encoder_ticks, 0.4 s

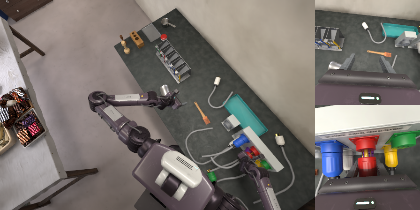R joints 11 74 -47 121 -40 -49 126, 397 -307 152, 42 -12 -90, -34 -94 -4, 49. L joints 57 89 -85 134 -24 -28 92, 444 243 279, 63 -23 -75, -34 -94 0, 74. Torso joints 899. Base. Camera 124 14 1393, 16 29 -94, 61 -78 -13
2171,2886,1508,3427,1596,1492,3480,49,2700,3062,1076,3570,1771,1726,3094,74,899,0,0,2048

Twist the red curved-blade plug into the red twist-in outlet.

2175,2884,1512,3421,1586,1498,3483,39,2700,3062,1076,3570,1772,1725,3093,74,899,0,0,2048
